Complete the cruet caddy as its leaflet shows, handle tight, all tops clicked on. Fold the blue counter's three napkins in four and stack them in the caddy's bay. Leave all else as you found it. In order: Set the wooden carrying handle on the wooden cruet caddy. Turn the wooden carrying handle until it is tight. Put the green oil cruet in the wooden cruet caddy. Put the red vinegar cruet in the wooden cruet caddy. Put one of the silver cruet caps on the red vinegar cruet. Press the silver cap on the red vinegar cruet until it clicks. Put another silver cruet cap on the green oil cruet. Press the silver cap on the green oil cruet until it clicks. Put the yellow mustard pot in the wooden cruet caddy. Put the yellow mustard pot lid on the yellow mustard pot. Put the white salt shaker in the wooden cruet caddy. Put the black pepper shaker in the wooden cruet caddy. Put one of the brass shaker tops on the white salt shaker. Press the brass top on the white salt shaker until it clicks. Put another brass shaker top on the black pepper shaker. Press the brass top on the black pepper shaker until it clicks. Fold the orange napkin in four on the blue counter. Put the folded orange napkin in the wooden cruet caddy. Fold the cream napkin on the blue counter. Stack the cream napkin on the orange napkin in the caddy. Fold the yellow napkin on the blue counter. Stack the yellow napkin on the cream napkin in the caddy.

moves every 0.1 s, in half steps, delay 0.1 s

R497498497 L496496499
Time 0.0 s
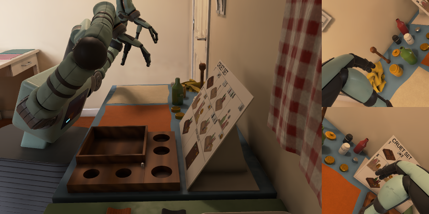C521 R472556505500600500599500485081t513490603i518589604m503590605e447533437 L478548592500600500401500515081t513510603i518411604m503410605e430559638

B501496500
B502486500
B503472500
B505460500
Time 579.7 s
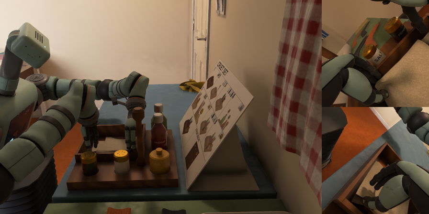C521 R441605435500599486499514599024t513521604i518558605m503558605e412578356 L473605436500599486500514599024t513479604i518442605m503443605e439587524

R497476503 L496472504504500499500
R497466503506502500500 L496460507506498500500
R499458504506502500500 L496454513507498501500
R501454507506504500500 L495450523508494500500
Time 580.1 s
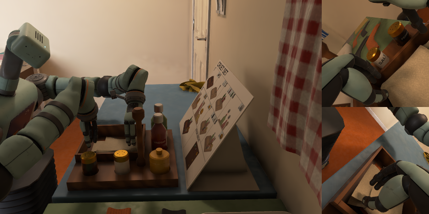C521 R441599436500599490500510599024t513521604i518557605m503558605e412576356 L473598437500600490499510600024t513479604i518442605m503443605e439581523

R504452510508508500500 L493450535508490500500
R506458511507514499500 L491456552507486501500
R509466511504518499500 L488464564506482500500
R510470515504520499500 L489466568506482500500
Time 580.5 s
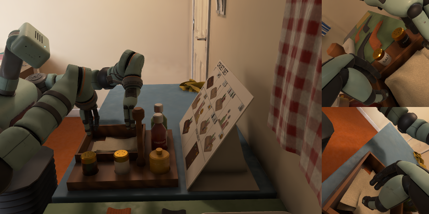C521 R443590438500600495510505599024t513521604i518557605m503558605e412572357 L471589448501600496488504599024t513479604i518442605m503443605e439574532

R510472515506522500500 L489468565504482501500
R510474513504520499500 L491474555504484501500e491478550
R507476513504518499500 L493478544504488501500
R506480511504516499500 L495482531503492500500
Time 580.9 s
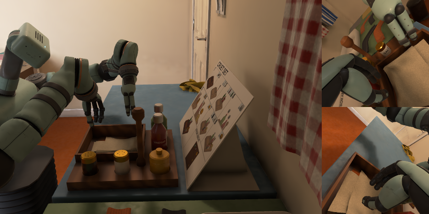C521 R445585441500600498525502597024t513521604i518557605m503558605e413570359 L469584460500600499476501597024t513479604i518442605m503443605e437569543

R506482508503514500500 L496488521501494501500
R504486507501510499500 L497494511
R500490506501508499500
R499492504
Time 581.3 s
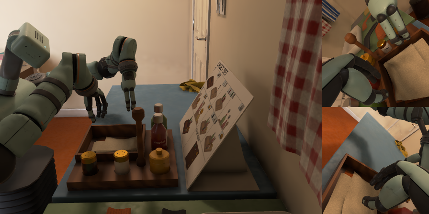C521 R446583443500600500534500594024t513521604i518557605m503558605e413568359 L469582463500600500474500597024t513479604i518442605m503443605e436568546

R499494501 L496496501
hold
hold
hold
B501504500
